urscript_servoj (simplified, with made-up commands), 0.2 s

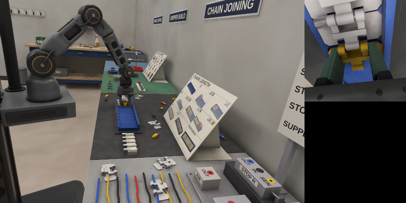R joints -1 39 111 0 30 -69, 485 6 45, 0 0 -100, 94 -35 0, 42. Torso joints 581. Base. Camera 7 -1018 456, 52 79 -33, 85 -52 8
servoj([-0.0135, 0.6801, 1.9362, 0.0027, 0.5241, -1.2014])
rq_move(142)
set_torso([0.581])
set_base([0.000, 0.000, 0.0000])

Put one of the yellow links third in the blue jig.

servoj([-0.0240, 0.6962, 1.9252, 0.0046, 0.5116, -1.1905])
rq_move(169)
set_base([0.000, 0.000, 0.0002])
